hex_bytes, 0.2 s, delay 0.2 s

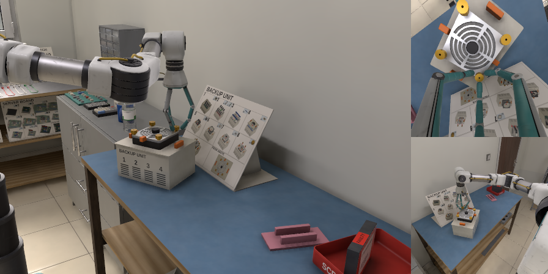R -102 464 1367, 0 100 0, 45 0 89, 28, tips 0 -21 199, 17 10 199, -18 10 200. Base. Camera 1463, 0 35 94, 100 -1 0

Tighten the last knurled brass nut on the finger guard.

8068058077F180D240D6D800800800800800800800800800800800800
